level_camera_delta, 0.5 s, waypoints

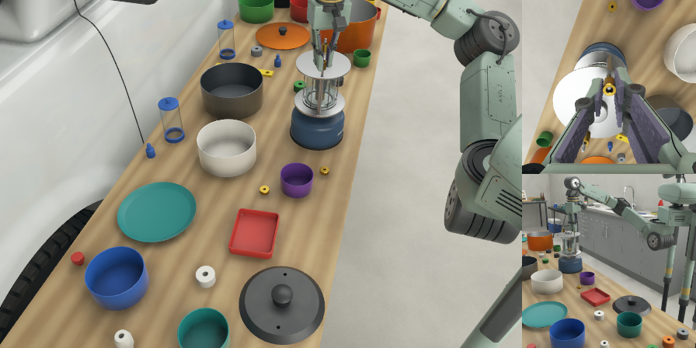R 144 569 943, 0 100 0, -98 0 -20, 13. Base. Camera 847, -1 71 70, 100 1 0

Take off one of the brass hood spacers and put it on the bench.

R495472477500500501496 B500500500
